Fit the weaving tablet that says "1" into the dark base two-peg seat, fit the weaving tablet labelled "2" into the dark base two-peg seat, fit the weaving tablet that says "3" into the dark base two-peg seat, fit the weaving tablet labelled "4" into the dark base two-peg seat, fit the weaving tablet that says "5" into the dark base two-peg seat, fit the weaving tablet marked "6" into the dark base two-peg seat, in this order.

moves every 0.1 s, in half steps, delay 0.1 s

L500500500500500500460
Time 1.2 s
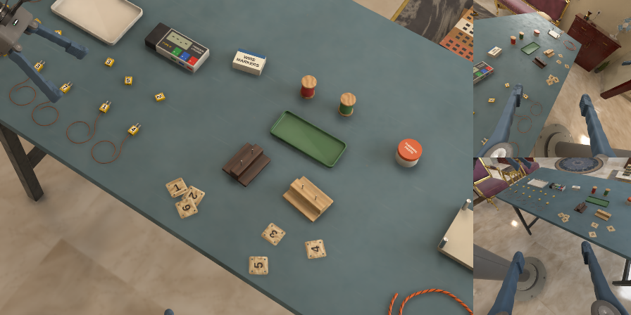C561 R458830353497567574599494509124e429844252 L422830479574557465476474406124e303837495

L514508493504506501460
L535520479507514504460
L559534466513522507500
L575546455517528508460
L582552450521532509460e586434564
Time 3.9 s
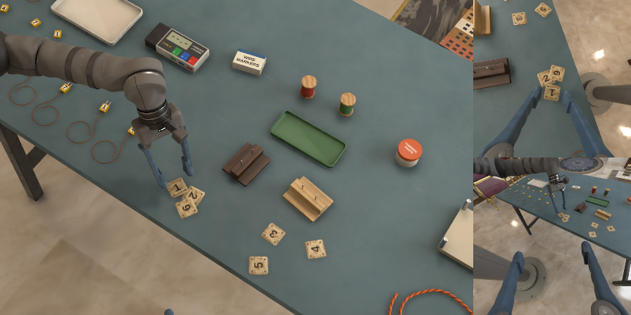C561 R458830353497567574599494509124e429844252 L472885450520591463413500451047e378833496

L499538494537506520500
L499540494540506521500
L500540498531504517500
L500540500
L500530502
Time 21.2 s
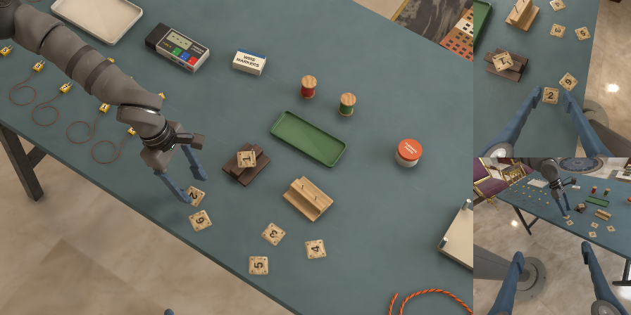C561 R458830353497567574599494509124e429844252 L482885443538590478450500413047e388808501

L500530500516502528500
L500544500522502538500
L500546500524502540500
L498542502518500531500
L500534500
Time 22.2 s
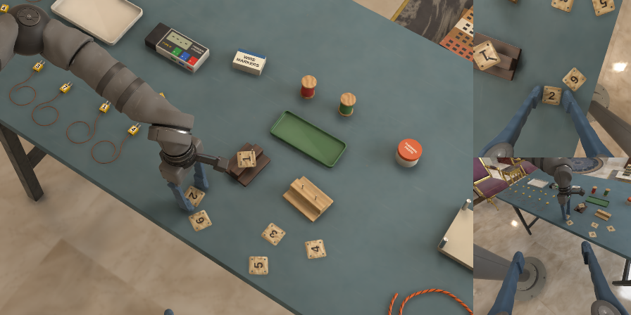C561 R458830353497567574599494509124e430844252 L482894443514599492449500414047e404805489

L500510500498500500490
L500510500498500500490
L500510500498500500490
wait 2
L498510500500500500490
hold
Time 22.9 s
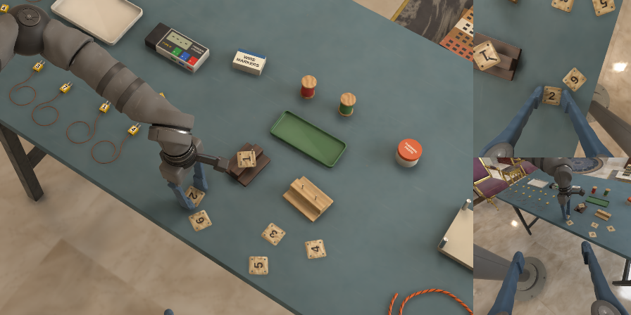C561 R458830353497567574599494509124e429844252 L482894443514599492449500414038e404805489

hold
hold
L498510498498500500494
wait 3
L498488500498496498500
L500464500497492495500
L511430506494480490500
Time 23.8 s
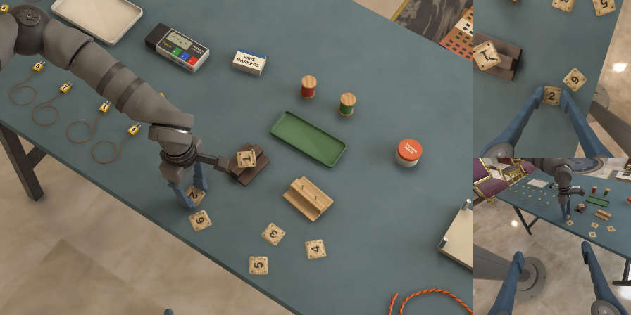C561 R458830353497567574599494509124e429844252 L482894443514599492450500414034e403805489

L525406516493470486500
L550406531493460484500
L573420549495454487500
L595446562497452493500
L605470570500452500500
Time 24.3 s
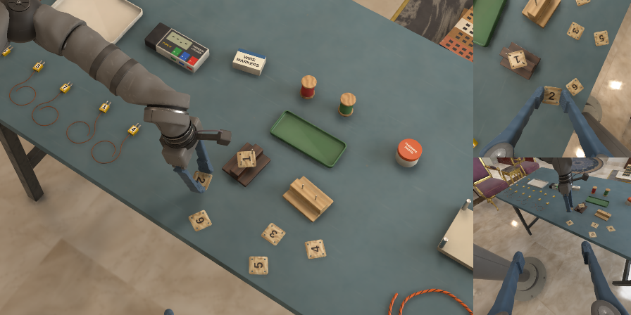C561 R458830353497567574599494509124e429844252 L488879447524597492468500405034e401800493

L605494572502454509500
L598508568503456513500
L576522553503462515500
L554530536503470513500
L530528521
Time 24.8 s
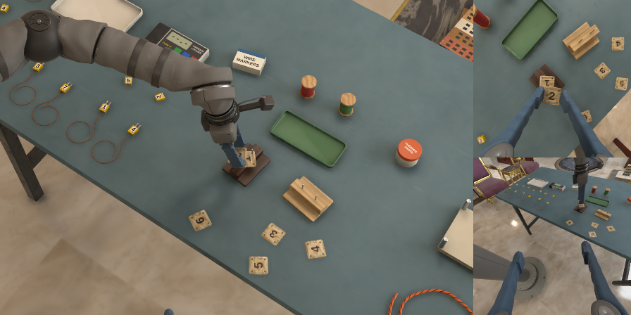C561 R458830353497567574599494509124e430844252 L508876460520598498499499400034e414799478

L514522509
hold
L502508502500498500500
hold
L500502500
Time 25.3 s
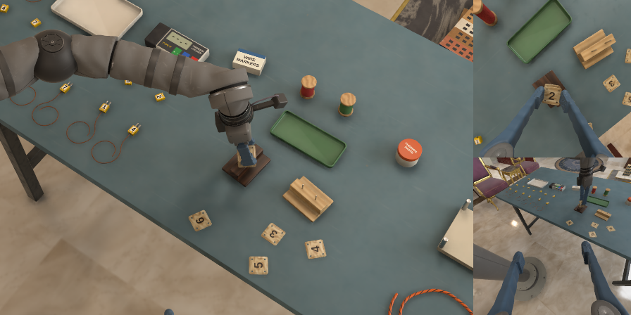C561 R458830353497567574599494509124e430844252 L511880463517599501507500400034e419801470

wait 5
L500502500
L500504500
L500508500
L500512500
L500514500
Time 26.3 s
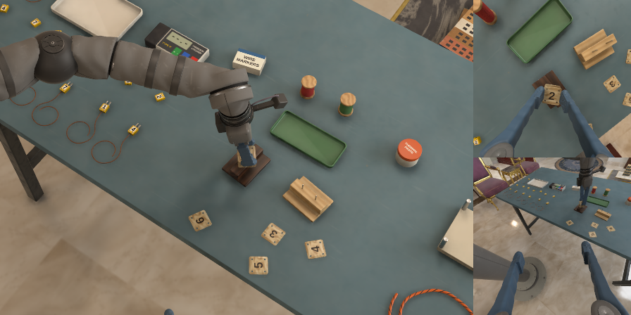C561 R458830353497567574599494509124e429844252 L511881463517599501507500400034e419802470

L500516500
L500516500
L500516500
L500516500
L500516500
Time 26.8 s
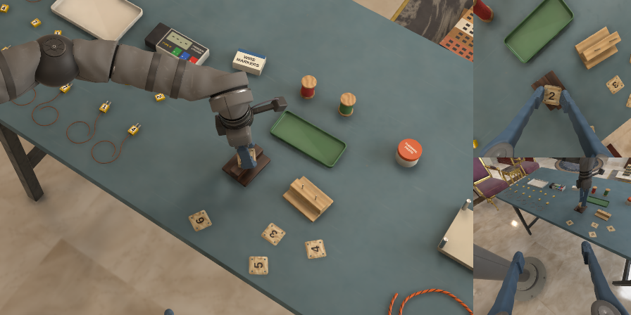C561 R458830353497567574599494509124e429844252 L511884463517599501507500400034e419803469

L502512500
L502508500
hold
hold
hold
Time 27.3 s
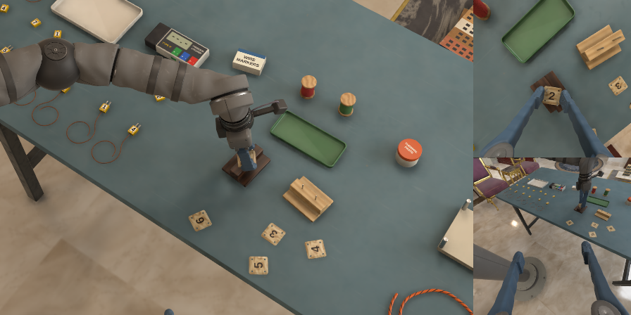C561 R458830353497567574599494509124e429844252 L512886463517599501507500400034e419805468

L500500500500500500513
hold
hold
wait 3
L500474500500502498500
L501450494499506494500
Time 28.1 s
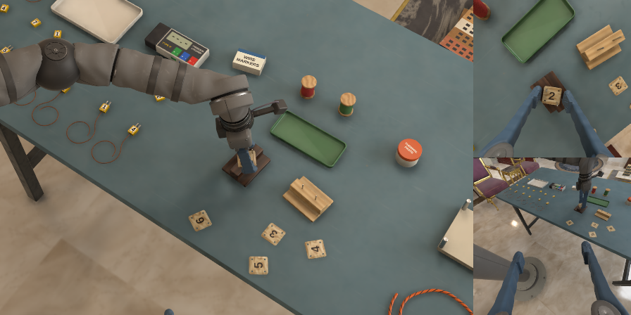C561 R458830353497567574599494509124e429844252 L512886463517599501507500400047e419805468

L509436475498516483500
L517440452495526474500
L524456427495532468500
L529466412493538466500
L532480401493540468500
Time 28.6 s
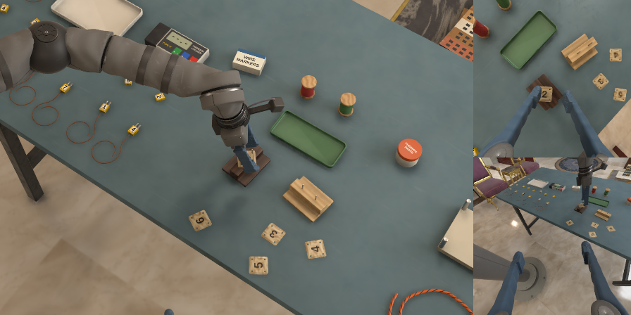C561 R458830353497567574599494509124e429844252 L514876457528596497496498400047e415801476

L535488395490542469500
L535498387491546476500
L536506383492548480500
L536522381495550485500
L533538388499550487500
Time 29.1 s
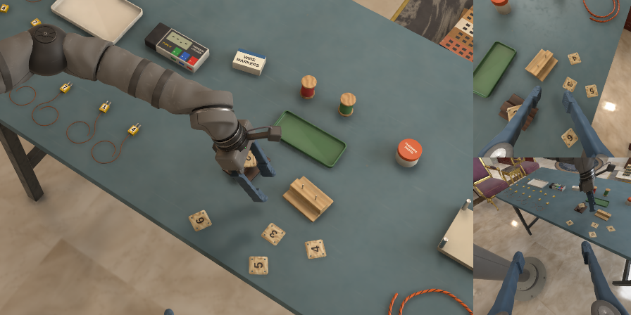C561 R458830353497567574599494509124e430844252 L520874437542589482466497406047e415805476

L525552413502546492500
L517560440503538495500
L509546469503524497500
hold
L501510496
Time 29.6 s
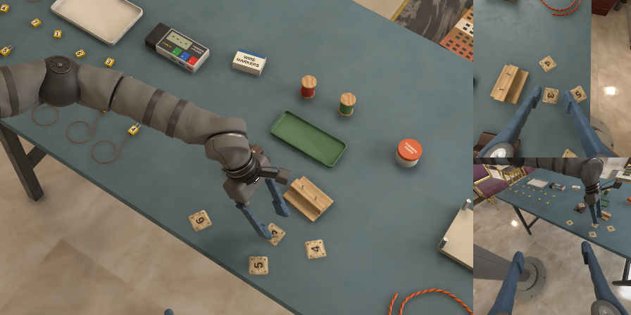C561 R458830353497567574599494509124e430844252 L525883420539587470440500420047e420812463

hold
hold
hold
hold
L502510498500500500460
L504518499
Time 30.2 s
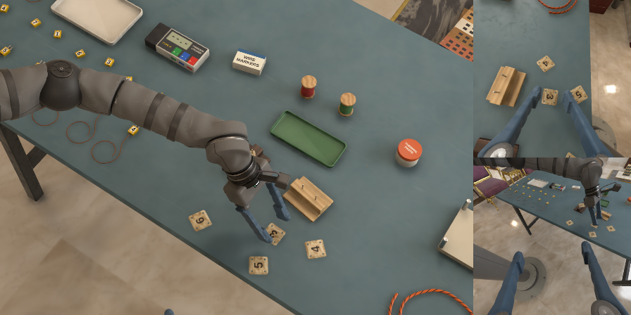C561 R458830353497567574599494509124e429844252 L525885420540587470439500421047e421813462

L505526497
L505528497
L505528497
L506530499
L504528499
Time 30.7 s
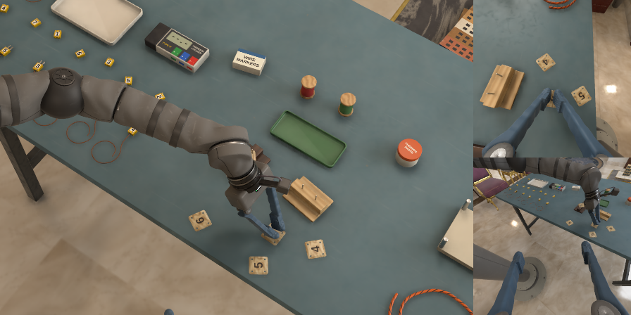C561 R458830353497567574599494509124e429844252 L526890419539587470439500421005e421815459

L500526498
L490518498
L480510500
L462506498500500500497
L448506495500500500503
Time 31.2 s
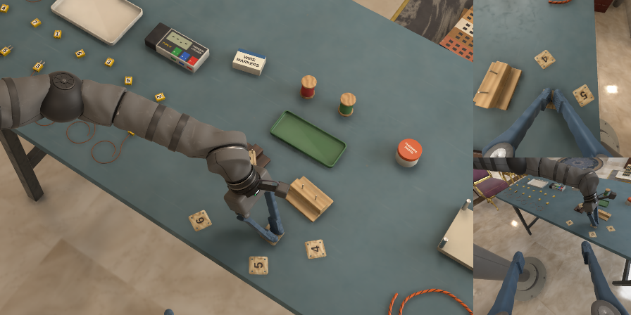C561 R458830353497567574599494509124e429844252 L525893419540587470439500421004e421818459

L446506494
L452504494
hold
L482506496
hold
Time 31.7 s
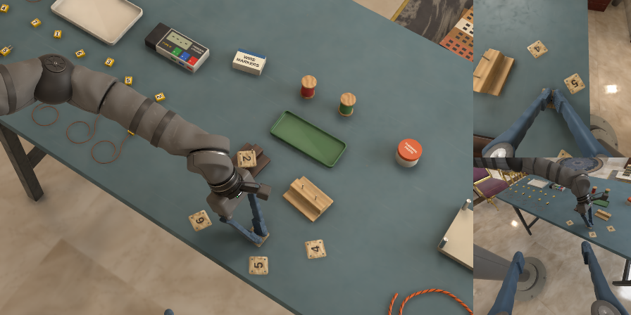C561 R458830353497567574599494509124e429844252 L517893418540586470439501421003e416818469

hold
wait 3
L498504500500500502500
hold
hold
L500504500
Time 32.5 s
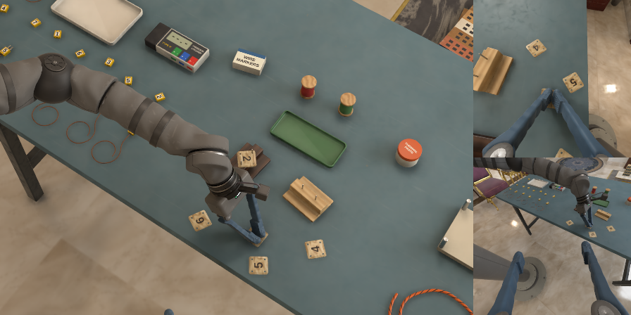C561 R458830353497567574599494509124e429844252 L516893418540587470439500421001e415818469

hold
L500502500500500500540
L500484500500500500540
L500466502500500502540
L499450506502500502540
L496448509502500502540
L494464507502500502519
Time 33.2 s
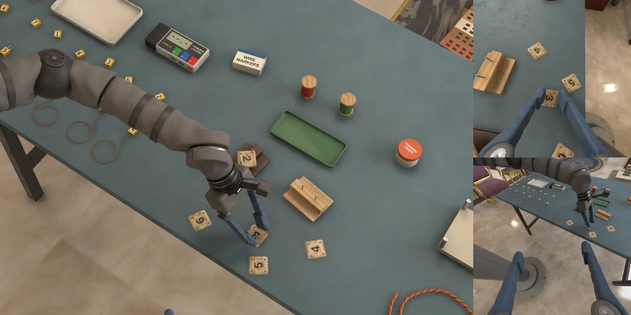C561 R458830353497567574599494509124e429844252 L516888418539587470439500421042e416815470

hold
hold
hold
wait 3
L500510500508502510500
L502522500516502520500
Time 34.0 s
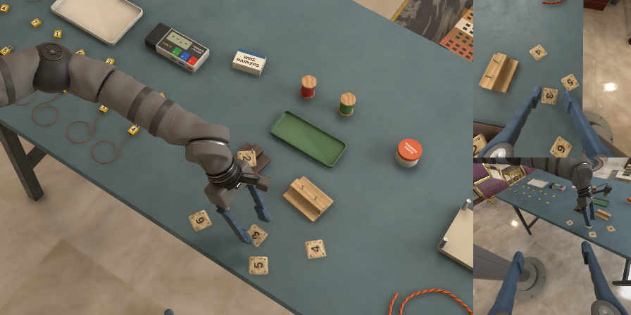C561 R458830353497567574599494509124e429844252 L515885419538587470439500421047e415812472

L502530500523502527500
L502532502526502532500
L501532504526502532500
L502530502526500530500
L500528500520500523500
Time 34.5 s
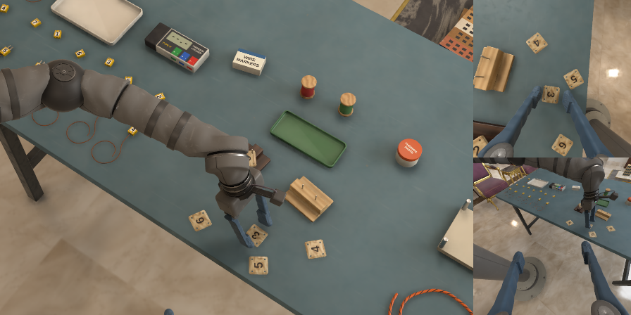C561 R458830353497567574599494509124e430844252 L516890419522596482438499422047e424809457

L498526500
L498520500
hold
hold
hold
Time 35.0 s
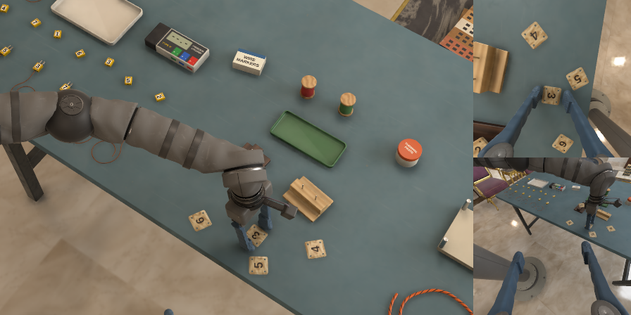C561 R458830353497567574599494509124e430844252 L516894419513599490438500422047e428809442

hold
L500512502500500500490
L500512502500500500490
L500512502498500500490
hold
L500512500498500500490
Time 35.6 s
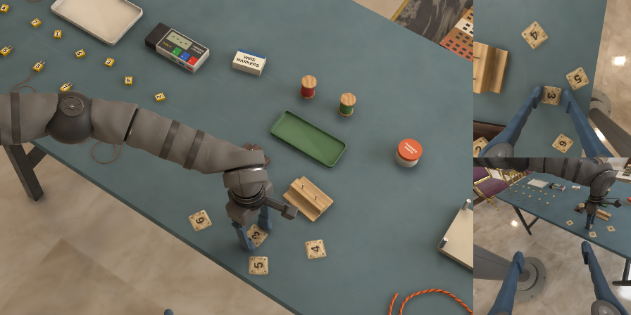C561 R458830353497567574599494509124e429844252 L516894419513599490438500422039e428809442

L498510498500500500492
hold
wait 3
L498510498498500500495
hold
hold
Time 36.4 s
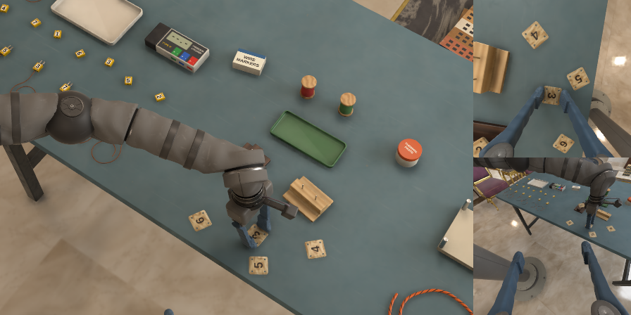C561 R458830353497567574599494509124e429844252 L516894419513599490438500422034e428809442

hold
L498488498498496498500
L498464502495490495500
L499434512492480488500
L500412529487468483500
L499410553488460481500
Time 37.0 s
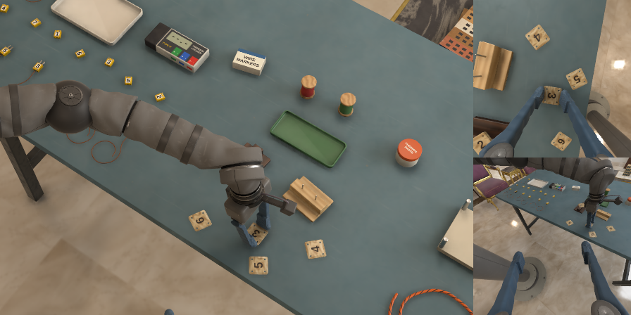C561 R458830353497567574599494509124e429844252 L516890420516598489441501419034e427807449

L494422576487456483500
L492442601491454486500
L489462616495452493500
L487482626500450502500
L487494626502452509500
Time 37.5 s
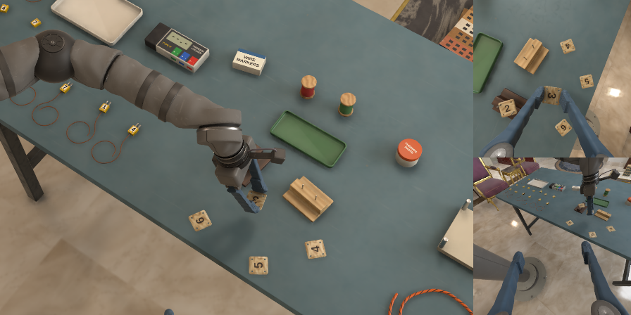C561 R458830353497567575599494509124e429844252 L515875437530595491471500404034e417799473

L488506622502452517500
L487512614504456521500
L488522592502462521500
L490528565502470519500
L493528540501480513500
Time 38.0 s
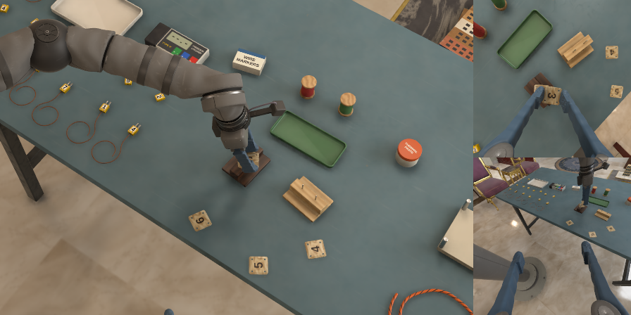C561 R458830353497567574599494509124e429844252 L512876458522598499498499400034e417798474

L498520520
L498512508
hold
L500504500
hold
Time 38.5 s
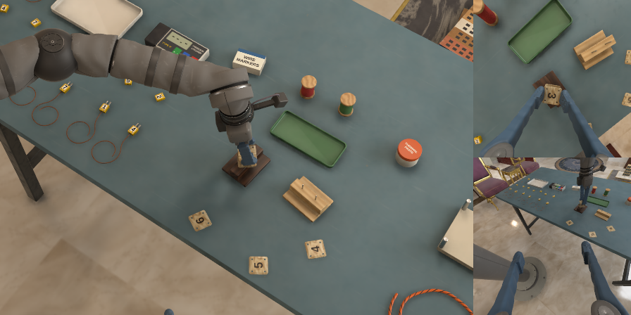C561 R458830353497567574599494509124e430844252 L512880463517599501507500400034e419800470

hold
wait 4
L500502498
L500504498
L498508498
L498512500
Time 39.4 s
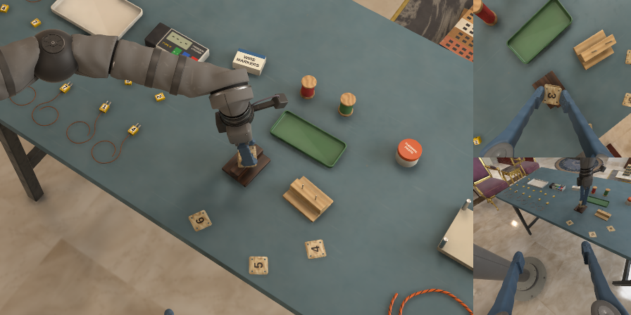C561 R458830353497567574599494509124e429844252 L512881463517599501507500400034e419800470

L500514500
L500514500
L500514500
L500512500
L500514500
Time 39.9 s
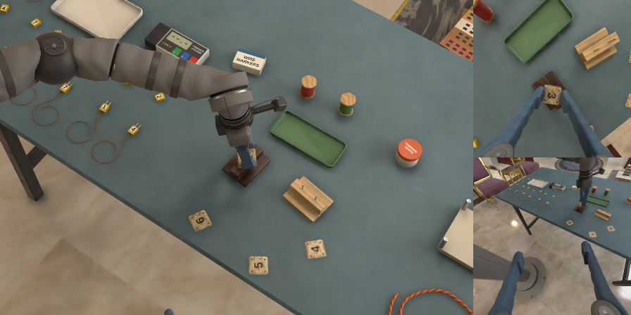C561 R458830353497567574599494509124e429844252 L511883463517599501507500400034e419802469

L500514500
L500512500
hold
hold
hold
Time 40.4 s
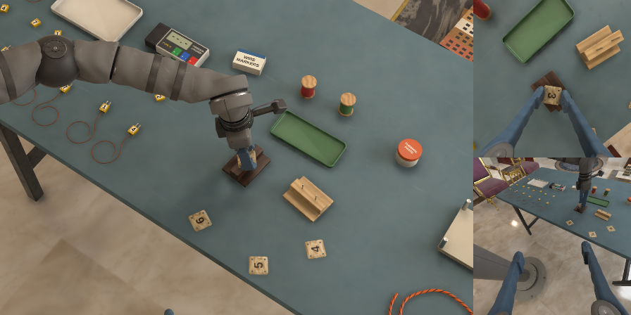C561 R458830353497567574599494509124e429844252 L511885463517599501507500400034e419803469

hold
L500500500500500502513
hold
hold
hold
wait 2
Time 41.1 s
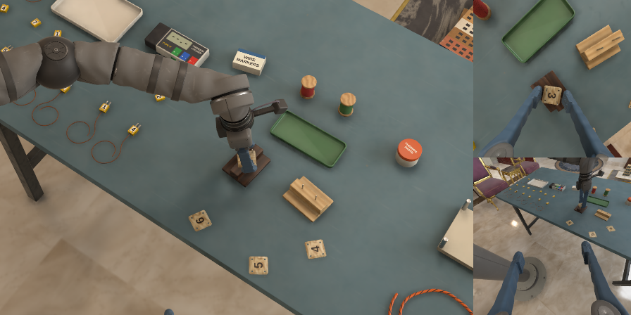C561 R458830353497567574599494509124e429844252 L512886463516599501507500400047e420803468

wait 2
L502476498501500496500
L506454493500502490500
L522438476501502478500
L537442453501504467500
L555454428501506457500
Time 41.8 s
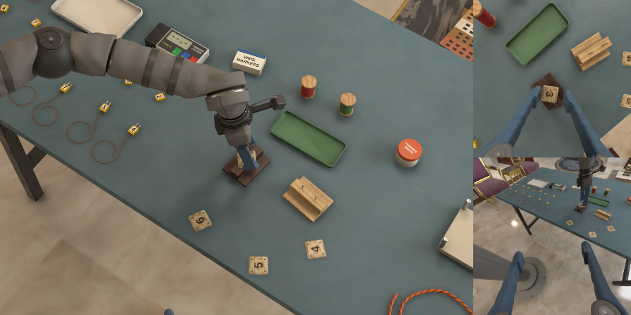C561 R458830353497567574599494509124e429844252 L513879461523597501506500400047e418800472

L565468410500506453500e489518514
L573480399500506451500
L580488388498508452500
L583492383500508455500
L583496381499508459500
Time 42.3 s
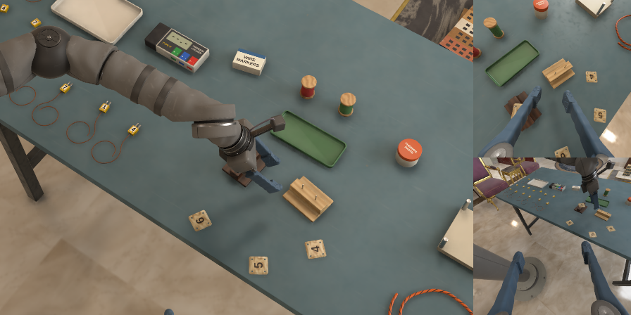C561 R458830353497567574599495509124e429844252 L527874443551586501502499400047e416802474

L584502379499508465500
L581510381500508471500
L578524388501508478500
L569540400501506484500
L553552426501506488500
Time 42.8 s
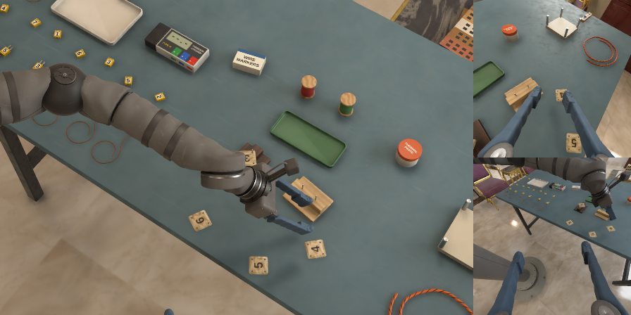C561 R458830353497567574599494509124e430844252 L543875420567574497496499400047e423810458

L533558452502504492500
L517544477
L508526492
hold
hold
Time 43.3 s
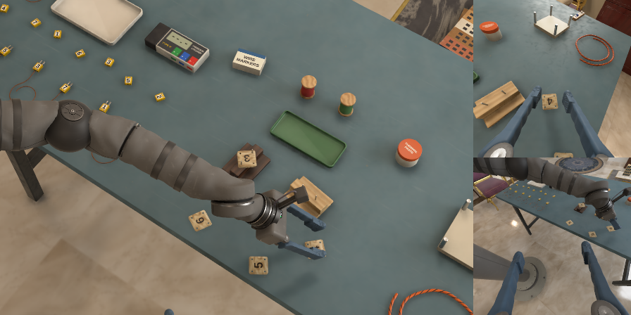C561 R458830353497567574599494509124e430844252 L548884412570571496494500400047e426817442

L500502500
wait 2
L500510500500500500460
L502518500
L502526500
L504528499
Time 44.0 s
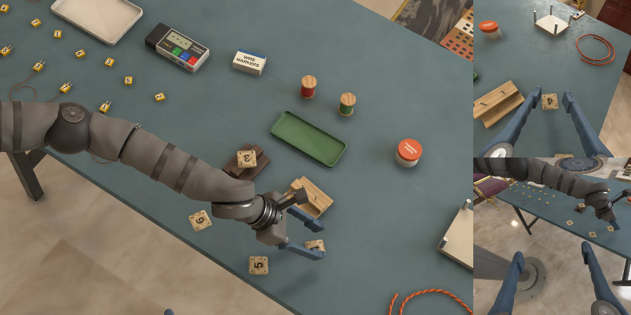C561 R458830353497567574599494509124e429844252 L548885412570571496494500400045e426818441

L504530501
L504530499
L502528500
L500526500
L496518501
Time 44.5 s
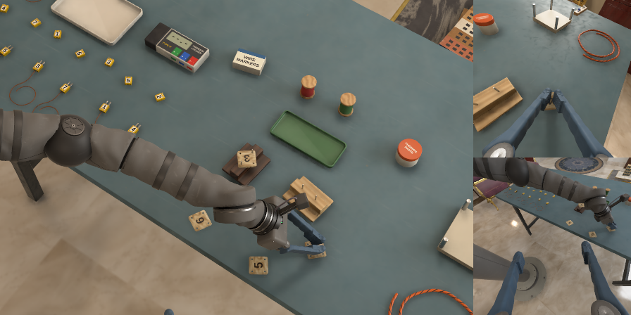C561 R458830353497567574599494509124e430844252 L549891412570571496494500400004e426821436

L491510504
L479508510
L466508515
L452508522
L439506528
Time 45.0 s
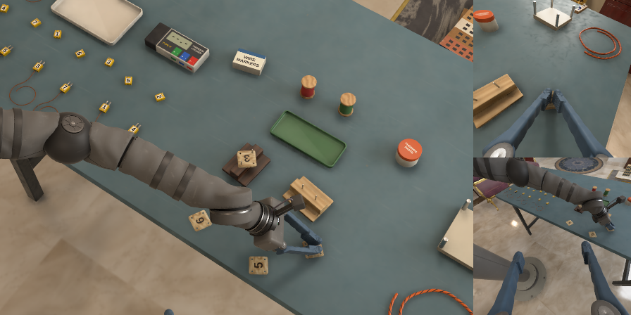C561 R458830353497567574599494509124e429844252 L547892412571570496494500400002e425822440

L430506532
L423506532
L421506534
L421506534
L423506534
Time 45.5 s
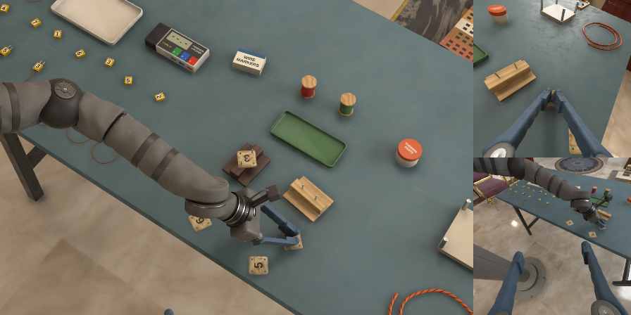C561 R458830353497567575599494509124e429844252 L534892418571571496494500400003e419822460

L428506531
L435506527
L444506523
L457506517e475496538
L470506514
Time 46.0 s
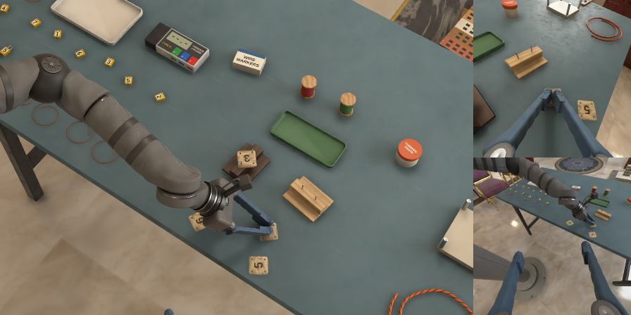C561 R458830353497567575599494509124e429844252 L521892423571570496494500400002e411822474

hold
hold
hold
hold
L495492503501494506540
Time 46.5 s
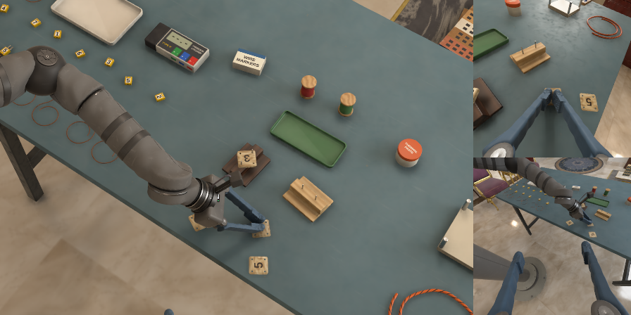C561 R458830353497567574599494509124e429844252 L518892425571571496494500400002e409822477

L495478503499488514540
L495468503499480524540
L498464502499474533540
L496468499498470538540
L494472499498470538522
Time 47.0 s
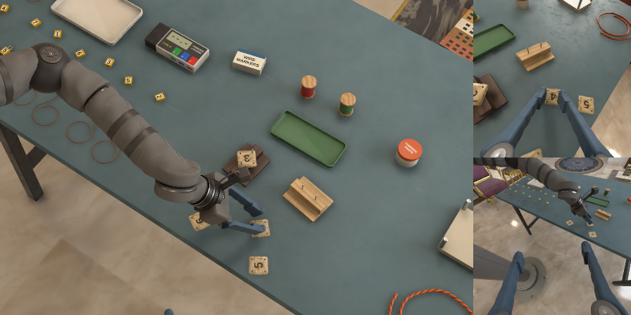C561 R458830353497567574599494509124e430844252 L517888425561579502505499400039e412816475

L495480497498478528500
hold
L498496500500494508500
hold
hold
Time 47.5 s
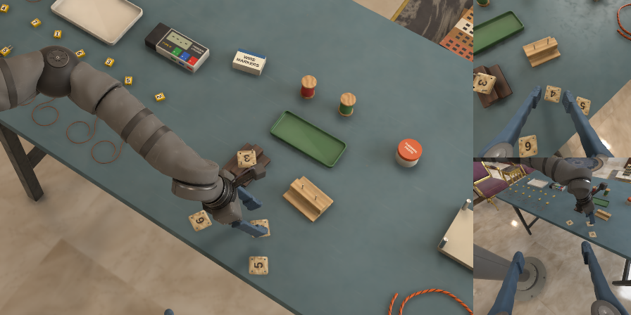C561 R458830353497567574599494509124e430844252 L516885425548587508517500401047e419809468

hold
hold
L502510498499502512500
L505520497497504524500
L507530495494506536500
L507532495493508540500
